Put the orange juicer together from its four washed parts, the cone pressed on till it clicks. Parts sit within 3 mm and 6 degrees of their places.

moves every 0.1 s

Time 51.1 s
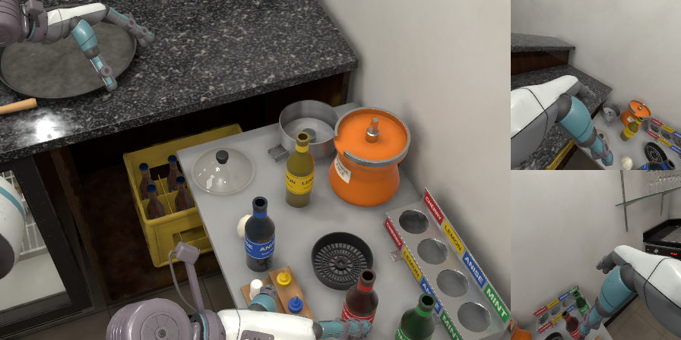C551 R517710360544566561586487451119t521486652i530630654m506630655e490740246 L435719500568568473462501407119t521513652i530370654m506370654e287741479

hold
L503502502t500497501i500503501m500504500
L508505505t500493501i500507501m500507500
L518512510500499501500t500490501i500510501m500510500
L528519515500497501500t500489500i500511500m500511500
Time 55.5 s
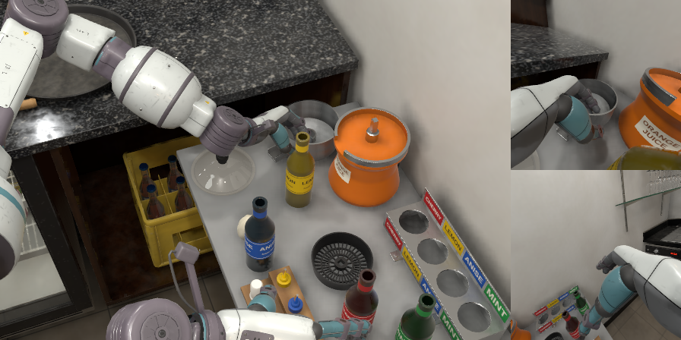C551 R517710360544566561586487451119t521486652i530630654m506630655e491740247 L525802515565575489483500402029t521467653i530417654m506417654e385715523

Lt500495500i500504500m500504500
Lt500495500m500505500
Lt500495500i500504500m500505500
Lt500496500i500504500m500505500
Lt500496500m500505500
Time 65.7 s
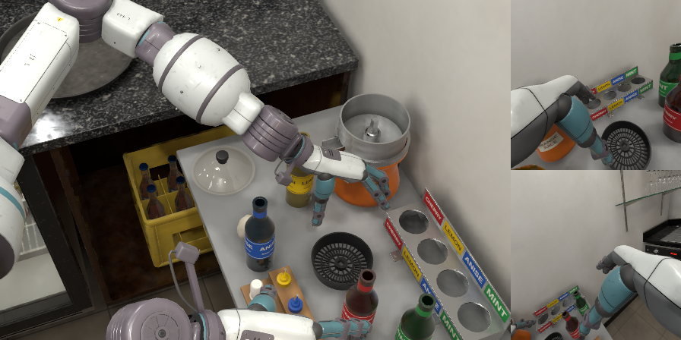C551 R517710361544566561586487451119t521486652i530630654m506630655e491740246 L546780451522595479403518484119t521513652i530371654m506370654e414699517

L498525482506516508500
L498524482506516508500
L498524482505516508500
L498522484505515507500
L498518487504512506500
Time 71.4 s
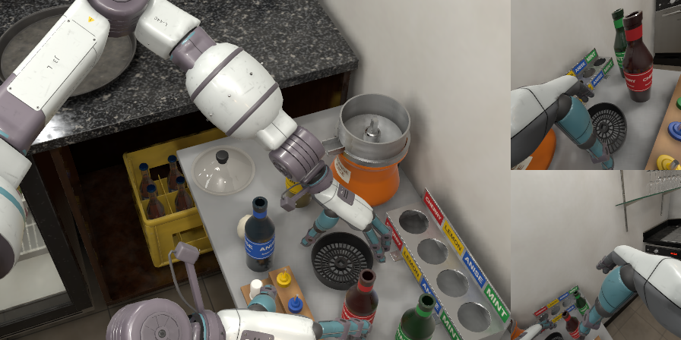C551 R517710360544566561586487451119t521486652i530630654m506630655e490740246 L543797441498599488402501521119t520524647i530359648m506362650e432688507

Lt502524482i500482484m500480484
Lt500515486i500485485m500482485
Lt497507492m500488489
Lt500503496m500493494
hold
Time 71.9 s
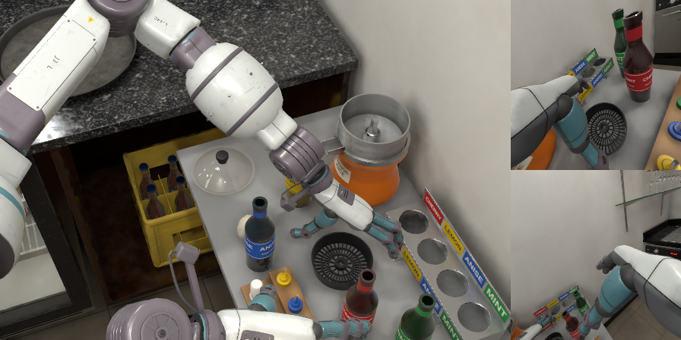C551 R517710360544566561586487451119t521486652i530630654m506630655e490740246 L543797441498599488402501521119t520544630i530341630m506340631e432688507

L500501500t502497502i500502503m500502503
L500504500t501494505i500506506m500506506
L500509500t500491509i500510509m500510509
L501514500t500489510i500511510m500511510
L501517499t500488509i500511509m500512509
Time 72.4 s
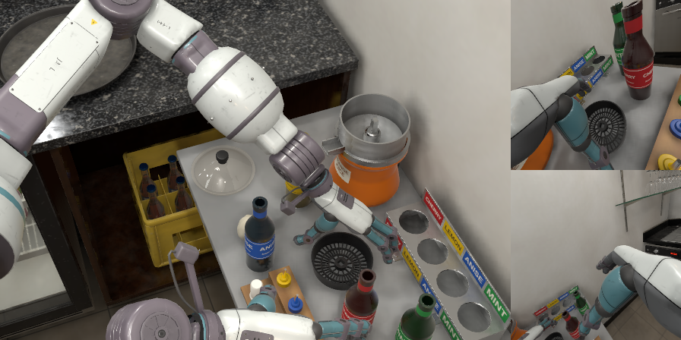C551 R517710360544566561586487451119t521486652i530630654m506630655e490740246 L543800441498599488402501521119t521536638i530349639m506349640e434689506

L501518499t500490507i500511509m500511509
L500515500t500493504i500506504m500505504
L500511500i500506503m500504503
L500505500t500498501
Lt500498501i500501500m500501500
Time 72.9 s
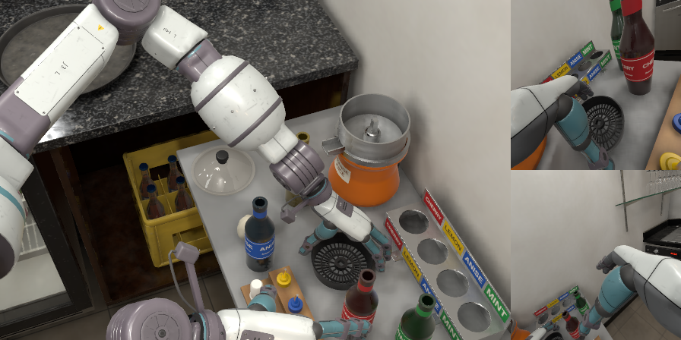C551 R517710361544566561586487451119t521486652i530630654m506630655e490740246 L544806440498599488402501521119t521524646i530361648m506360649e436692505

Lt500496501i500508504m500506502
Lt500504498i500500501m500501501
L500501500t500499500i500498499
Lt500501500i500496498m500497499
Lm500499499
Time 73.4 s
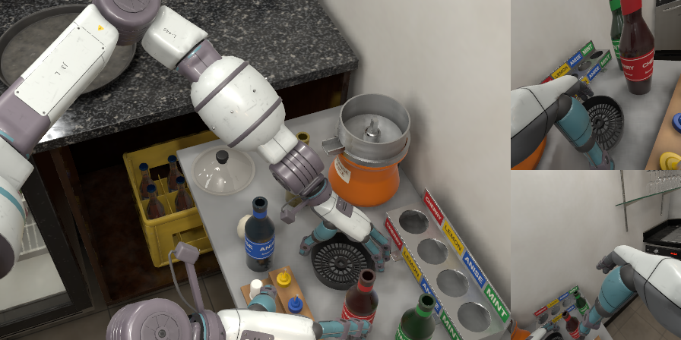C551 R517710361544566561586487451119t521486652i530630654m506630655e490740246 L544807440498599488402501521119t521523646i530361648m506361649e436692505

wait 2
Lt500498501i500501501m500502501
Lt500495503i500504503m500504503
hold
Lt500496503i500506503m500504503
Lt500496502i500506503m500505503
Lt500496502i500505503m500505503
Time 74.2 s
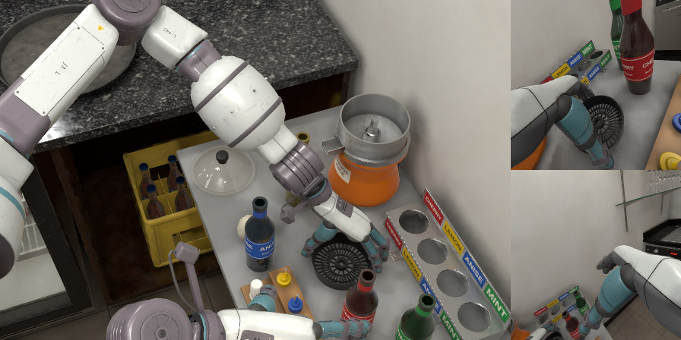C551 R517710360544566561586487451119t521486652i530630654m506630655e490740246 L544806440498599488402501521119t521518650i530367651m506366653e436692505

Lt500497501i500500501m500505502
Lt501500500m500506501
Li500500499m500505500
Lt500496501i500505502m500499500
Lt499488503i500508503m500500501
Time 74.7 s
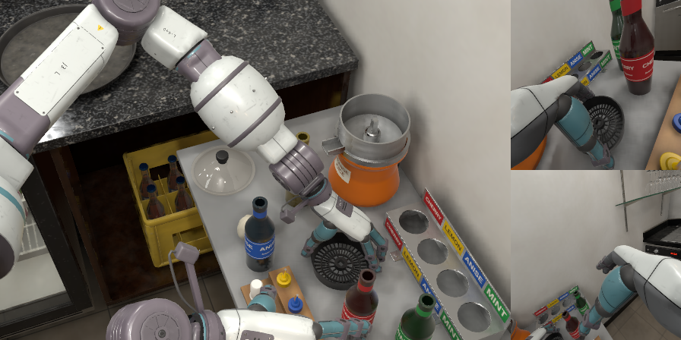C551 R517710360544566561586487451119t521486652i530630654m506630655e490740246 L544806440498599488402501521119t522518650i530368653m506371655e436693506

Lt499480505i500511504m500502501
L500499500t500478505i499513504m500506500
L500496500t501480505i499514504
L500490500m500505500
L501480500
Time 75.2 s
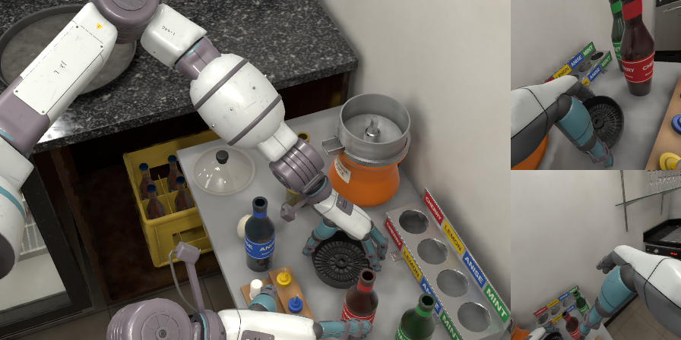C551 R517710361544566561586487451119t521486652i530630654m506630655e490740246 L543804440498599488402501521119t521516651i530368653m506372655e435692506

L501470501500501500500e491487502
L502461504500502500500e487487504
L504456508500503500500
L507450512500505500500
L508449514500506500500
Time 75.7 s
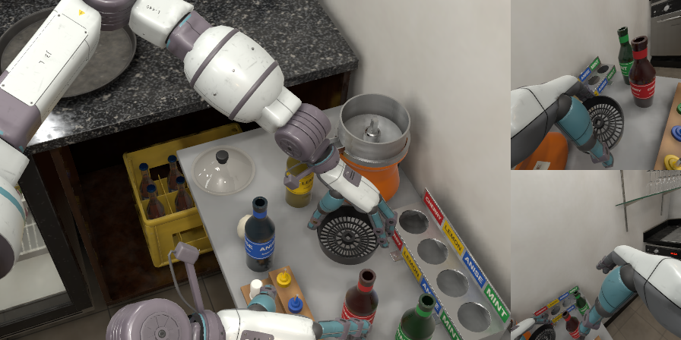C551 R517710361544566561586487451119t521486652i530630654m506630655e490740246 L546783444498599488403501526119t521516651i530368653m506372655e429685508

L508447515500506500500
L507447515500506501500
L508447515500506501500
L508450517500505500500
L510454522500505500500
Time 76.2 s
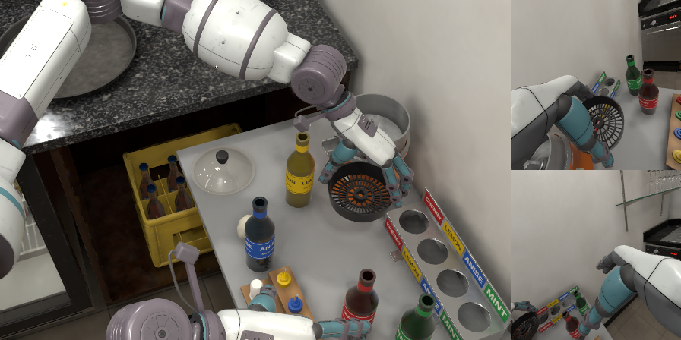C551 R517710360544566561586487451119t521486652i530630654m506630655e490740246 L550756452497599489406501535119t521516651i530368653m506372655e423682510

L511461529500506500500
L513471537500506500500
L514479545500505500500
L514484550500505500500
L514489551500506500500
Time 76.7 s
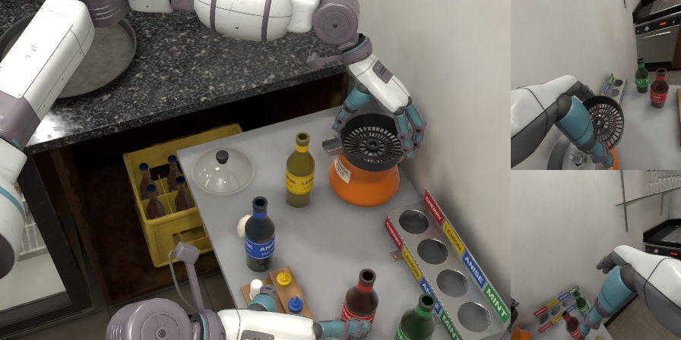C551 R517710361544566561586487451119t521486652i530630654m506630655e490740246 L555744471496599489410501544119t521516651i530368653m506372655e424684510

L513497551500506500500
L511504550500505500500
L509511547501504500500
L507514540501504500500
L505514527501503500500
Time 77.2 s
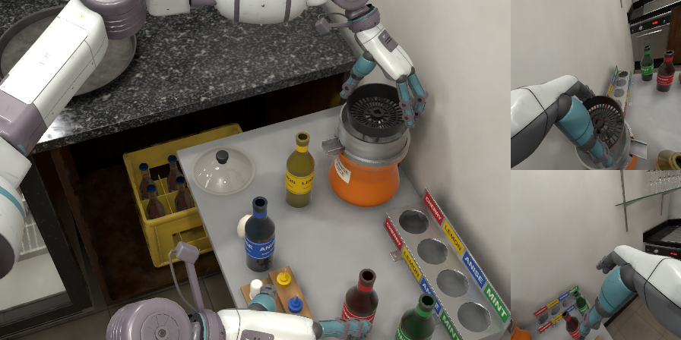C551 R517710361544566561586487451119t521486652i530630654m506630655e490740246 L561747496495599489415501553119t521516651i530368653m506372655e431689508

L502512516
L501508507
L500504502i499512504
hold
hold
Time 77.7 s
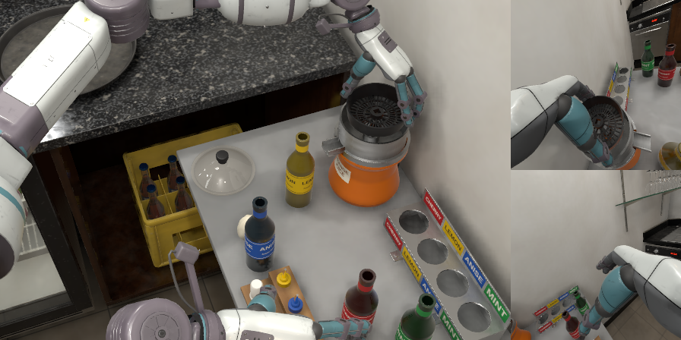C551 R517710360544566561586487451119t521486652i530630654m506630655e490740246 L561750499494599489415501553119t521516651i530367652m506372655e433691507

hold
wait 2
L500502501
L500506501499500501500
L500511501498499502500
L500514500i498513504m501506501
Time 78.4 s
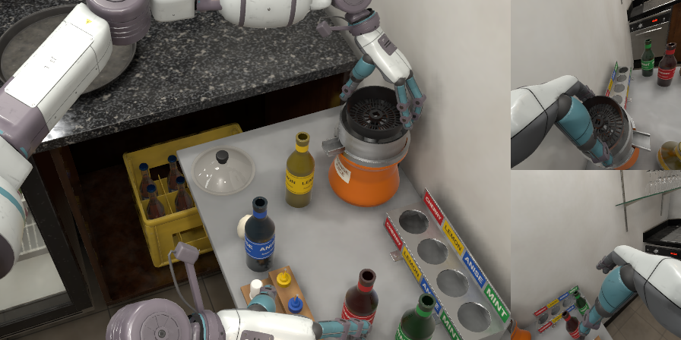C551 R517710360544566561586487451119t521486652i530630654m506630655e490740246 L561753499493599488415500552119t521516651i530367652m506372655e433692507

L500514500
L500512500
L500511500
hold
L500507501
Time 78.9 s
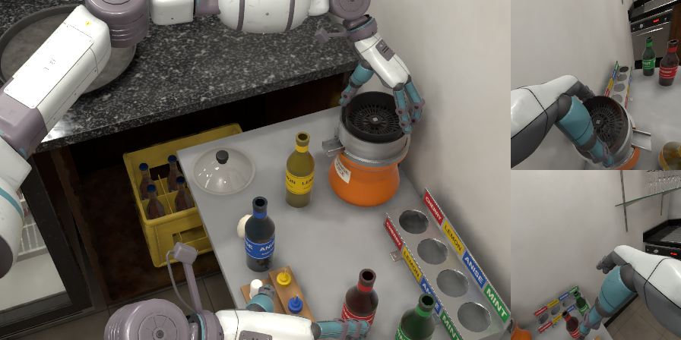C551 R517710360544566561586487451119t521486652i530630654m506630655e490740246 L561756499495599487415502552119t521516651i530367652m506371654e433694507

L500506501
hold
hold
L501501501500500500500
hold
Lt499481504
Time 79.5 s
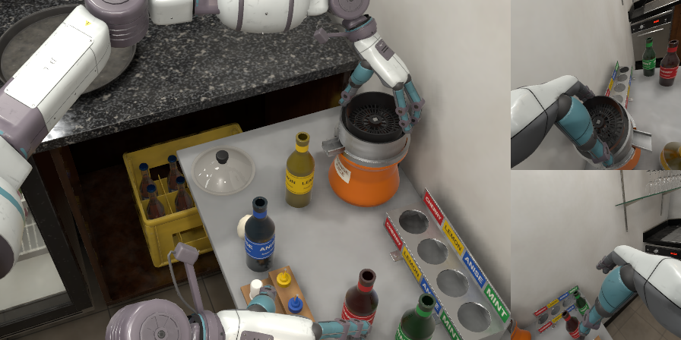C551 R517710360544566561586487451119t521486652i530630654m506630655e490740246 L562756499496599487415503552119t522516651i530368653m507371655e432694508

hold
hold
L500500500500500500500
hold
Li499511503
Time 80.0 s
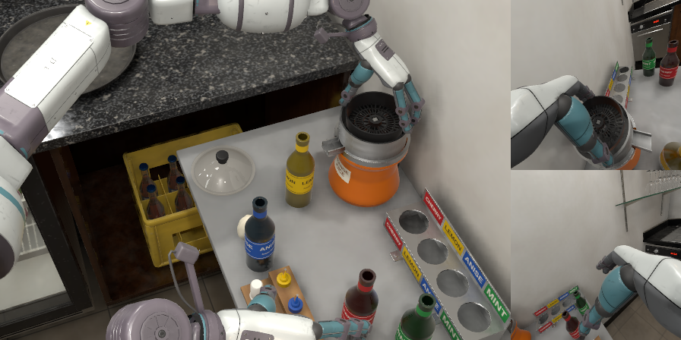C551 R517710360544566561586487451119t521486652i530630654m506630655e490740246 L562756499496599487415503552119t521516651i530368653m506372655e432694508

hold
L500500500
hold
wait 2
Lt500487503i500508503m500505501
Lt500496501i500502501m500501500
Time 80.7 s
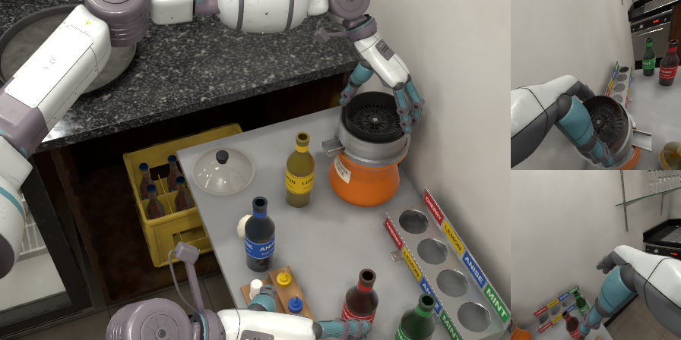C551 R517710361544566561586487451119t521486652i530630654m506630655e490740246 L561756499495599487415503552119t521516651i530367652m506371655e432694508

Lt500501500i500500499m500499500
hold
Li500499499m500499500
Lt500499500i500495497m500498499
Lt500501500i500494496m500495498
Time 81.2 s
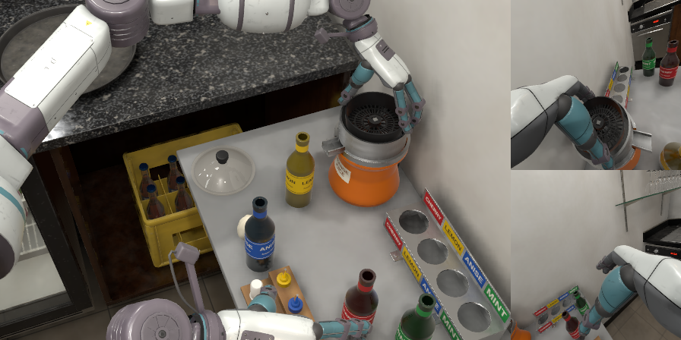C551 R517710360544566561586487451119t521486652i530630654m506630655e490740246 L562756499495599487415503552119t521519650i530368652m506370654e432694508

Lt500504498i500490493m500492496
Lt500504497i500489492m500493496
Lt500501499i500495496m500497498
Lt500498500i500501500
Li500504503m500501501
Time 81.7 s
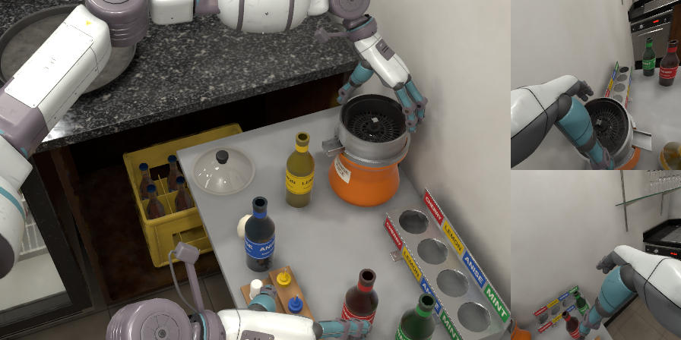C551 R517710360544566561586487451119t521486652i530630654m506630655e490740246 L562756499495599487415503552119t521521648i530360647m506363651e432694508

Li500504503
L499498500500500501500i500503502
L497495499501500503500t500498501i500501501m500502501
L490490495500498502500t500495503i500504502m500506503
L481487490499495501500t500492504i500507504m500509503
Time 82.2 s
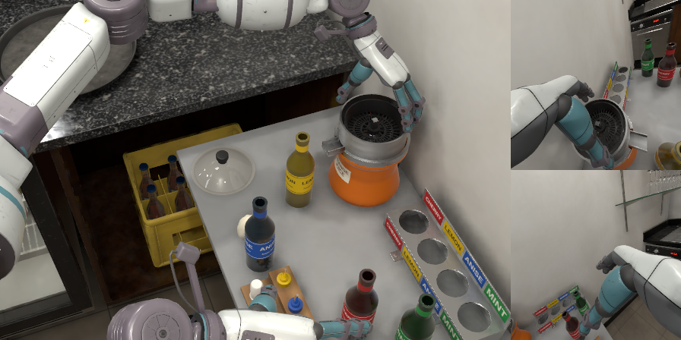C551 R518710361544566561586487451119t521486652i530630654m506630655e490740246 L560754498493599487414501551119t521519649i530364650m506365652e431693508

L467489486498491501500t500490504i500510504m500511502
L457493480497489501500t500488503i500511503m500511501
L450499477496488500500t500489501i500512501m500511500
L449502475496487500500t500491500i500508499m500511500
L449504475496487501500t500492499m499511500
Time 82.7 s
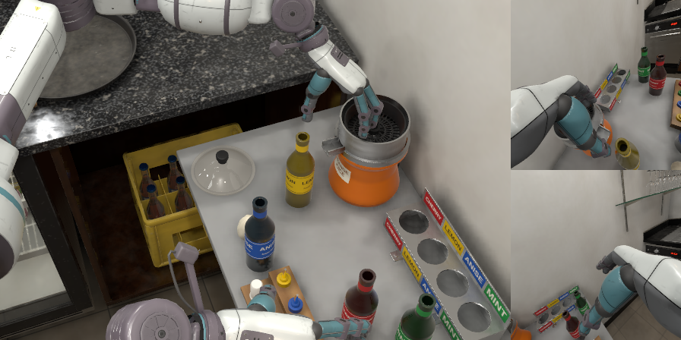C551 R517710361544566561587487451119t521486652i530630654m506630655e490740246 L536751487496598481405502531098t521502653i530383655m506384654e404694518

L449503474496487501500t500491500i500505499m499511500
L448503474495487501500t500490500i500507500m500511500
L448503475495487501500t500489500i500510500m500505500
L448503476496487501500t500495500i500511500m500505500
L449504475496486501500t500496500i500505500m500503500
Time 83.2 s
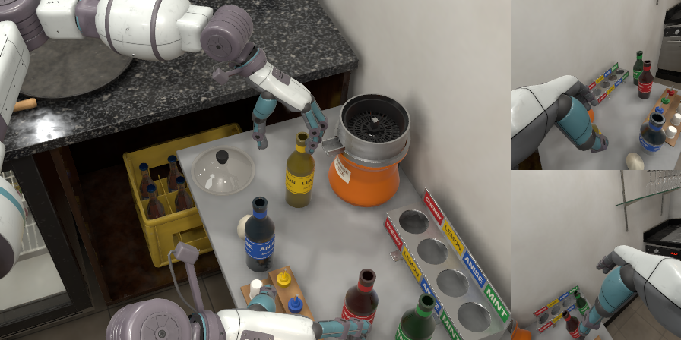C551 R517710361544566561587488451119t521486652i530630654m506630655e490740246 L513753475501597475401504510074t521489653i530394654m506395654e376712523

L451507474496486502500t500501500i500501500m500501500
L455513474496487502500t500494500i500502500m500501500e461538495
L462522474496487502500t500499500m500501500
L470531476496487502500t500498500
L480539483496487501500t500492500i500506500m500504500
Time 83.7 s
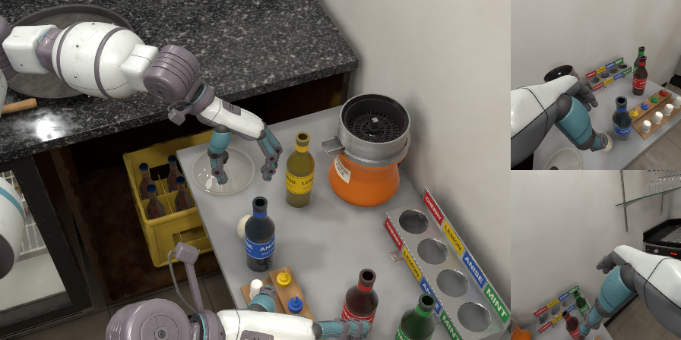C551 R517710360544566561586487451119t521486652i530630654m506630655e490740246 L491763461507595469401502483068t521486653i529398654m506398654e357731521

L489546492496487501500t500499500i500501500m500501500
L498551504496487501500
L503552512497487501500m500498500
L505550516497488501500t500502500
L505544514497489501500e499500500
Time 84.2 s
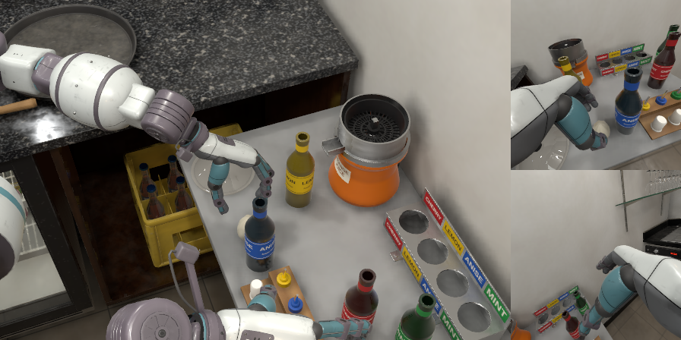C551 R517710361544566561586487451119t521486652i530630654m506630655e491740246 L491788464513593465408499462066t521485653i529399654m506398654e352737519

L504532511498492500500e502498500
L503520507500495500500
L501509504500497500500
hold
L500500500
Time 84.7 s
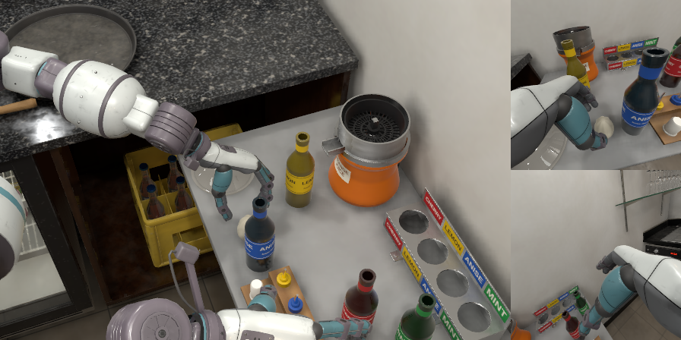C551 R517710361544566561586487451119t521486652i530630654m506630655e491740246 L492795467515592465410498456066t521485653i529399654m506398654e352737519

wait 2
L500501500
L501504499
L502508497501500499500
L503514494
L504519492501499499500
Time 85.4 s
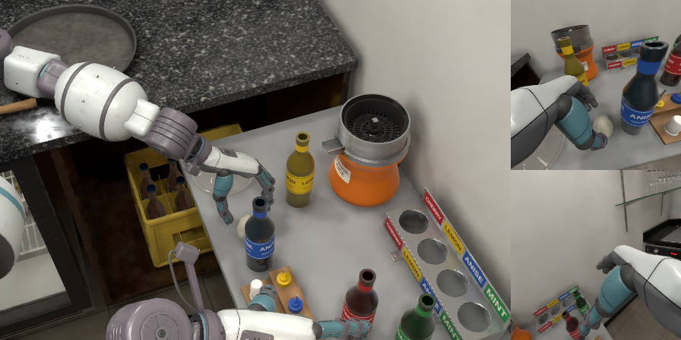C551 R517710361544566561586487451119t521486652i530630654m506630655e491740246 L492798466516593466410499456066t521485653i529399654m506398654e354736519

L504521492501499499500
L504519494
L502514496
L501508497e509492502
L500504498
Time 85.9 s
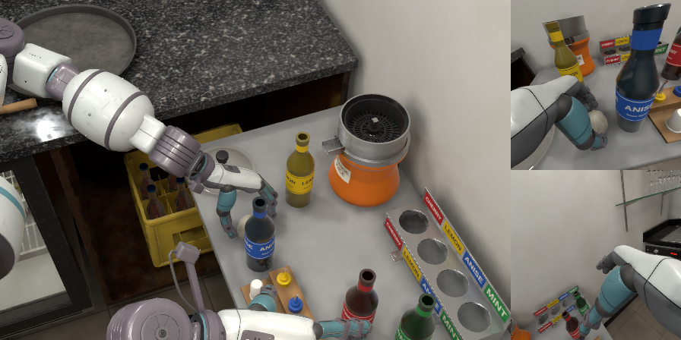C551 R517710361544566561586487451119t521486652i530630654m506630655e491740246 L494806463517593467411500455066t521485653i529399654m506398654e359732521

hold
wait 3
Lt500496500i500504500m500503500
Lt500495500i500505500m500505500
Lt500495500i500505500m500505500
Lt500496500i500505500m500505500
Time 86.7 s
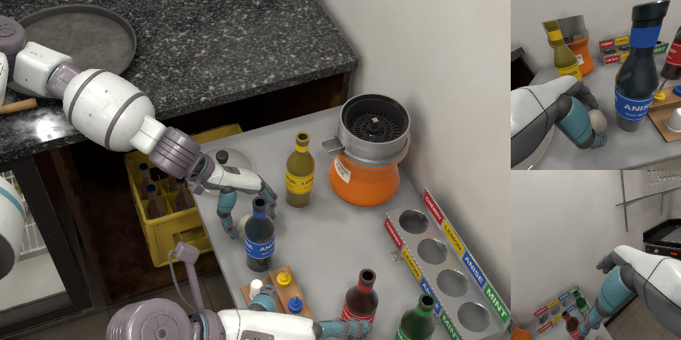C551 R517710360544566561586487451119t521486652i530630654m506630655e491740246 L494807463517593467411500455060t521482653i529403654m506401654e360732521

Lt500496500i500505500m500505500
Li500505500m500505500
Lt500496500i500505500m500505500
Lt500496500i500505500m500505500
Lt500501500i500504500m500501500
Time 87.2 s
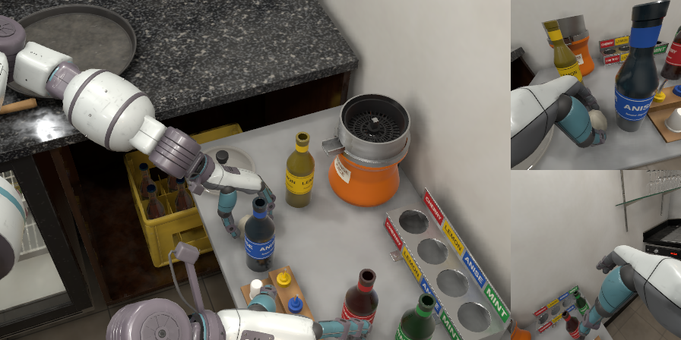C551 R517710360544566561586487451119t521486652i530630654m506630655e491740246 L494807463517593467411500455047t521477653i529410655m506409655e360732521

Lt500499500i501500500
Lt501488498i500506499m500503499
Lt502476495i500512497m500507498
Lt502470493i500518496m500510497
Li500518495m500511497
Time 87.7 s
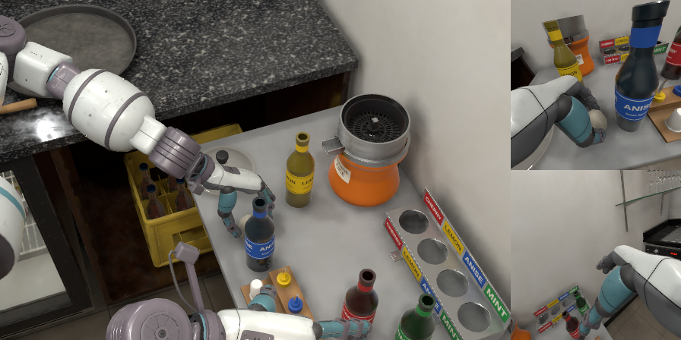C551 R517710360544566561586487451119t521486652i530630654m506630655e491740246 L494807463517593467411500455044t522475653i530412654m505409654e360732521

L500498500t502471493i499519495m501512497
L500494500i499519495
L501486501
L501477501
L503467502500498500500
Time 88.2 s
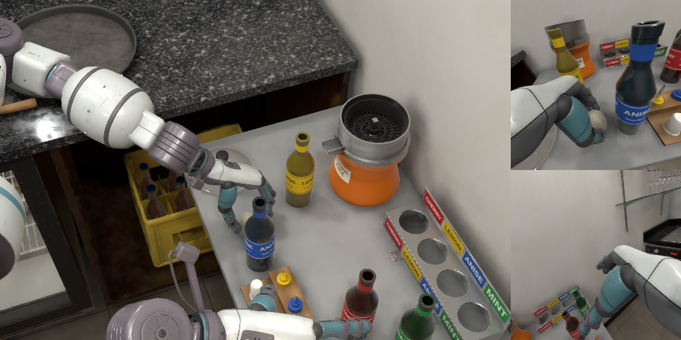C551 R517710361544566561586487451119t521486652i530630654m506630655e491740246 L494802463517593467411500455043t521475653i530413654m506410654e358733521

L506459504500495500500
L510453506500492500500
L513450507500490500500
L515447508500489500500
L516446509501488500500
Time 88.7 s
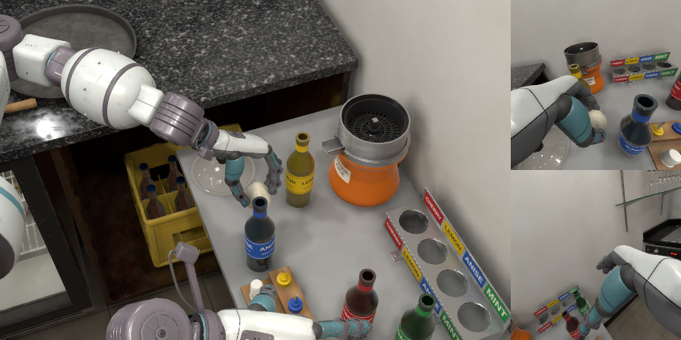C551 R517710361544566561586487451119t521486652i530630654m506630655e491740246 L499778466522593469418501443043t521475653i530413654m506410654e362731521

L516447509501488500500
L516447509500488500500
L518449510500488501500
L521455512500488501500
L528465515501488500500
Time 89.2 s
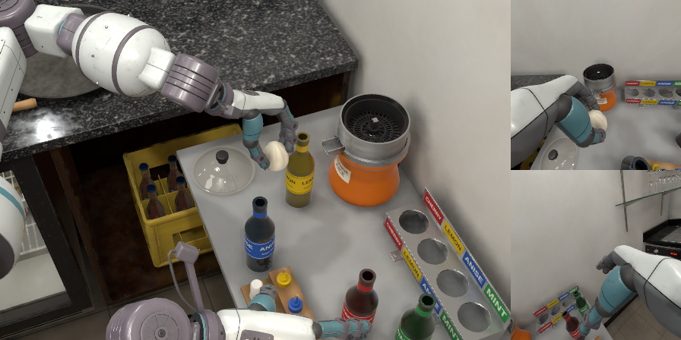C551 R517710361544566561586487451119t521486652i530630654m506630655e491740246 L508752472528593475432500426043t521475653i530413654m506410654e374714523

L536478519500488500500
L543488522500488500500e538454494
L547496524500487500500e540458492
L549500526501487500500e544463489
L550500527501488500500e545465486
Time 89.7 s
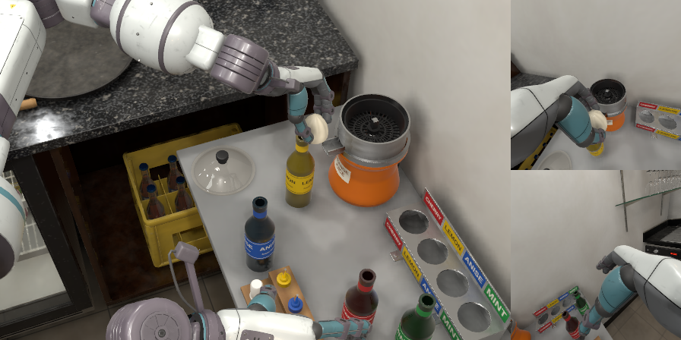C551 R517710361544566560586487451119t521486652i530630654m506630655e491739246 L530746483532593481450500414043t521475653i530413654m506410654e394692520

L550500526501488499500
L550501526501488499500
L547503525501488499500t504470493
L544506522501489500500
L535509517501491500500
